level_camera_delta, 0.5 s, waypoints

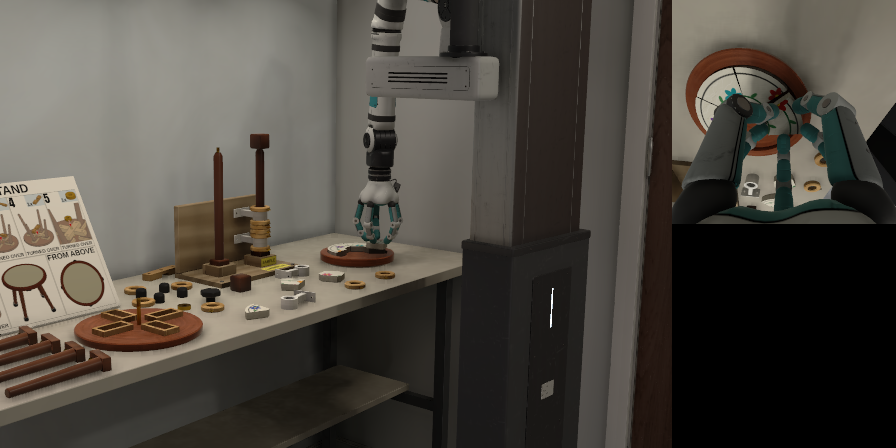R 114 443 2311, 0 100 0, 10 0 -99, 36, tips 0 -23 145, 28 -9 146, 18 24 146, -15 20 146, -27 -10 146. Camera 1260, 0 17 98, 100 -1 0

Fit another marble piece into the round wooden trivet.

R500506500500499500485t500506497i485505493m490488493r508489493l515506493
